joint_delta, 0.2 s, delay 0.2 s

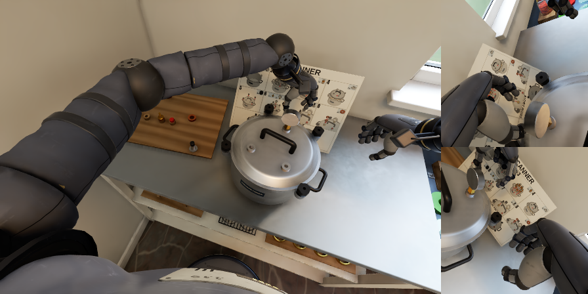R joints 14 42 0 123 47 -90 9, 483 -300 277, 0 0 -100, 96 27 0, 34, tips 16 22 124, 21 71 125, 4 72 125, -13 72 121, -28 74 109. L joints 77 4 -84 62 78 -52 -3, 616 -122 254, 0 0 -100, -50 86 0, 48, tips 11 -17 124, 24 -80 125, 6 -80 125, -10 -40 66, -22 -39 59. Torso joints 890. Base. Head 12 57. Camera 120 14 728, 54 11 -84, 20 -98 0

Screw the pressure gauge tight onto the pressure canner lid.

R497500501500499503499501t500500500i500501500l500500500 L495530491576518497474507t504507500i500499500m500500500r500500500l500500499 T502 B500500500
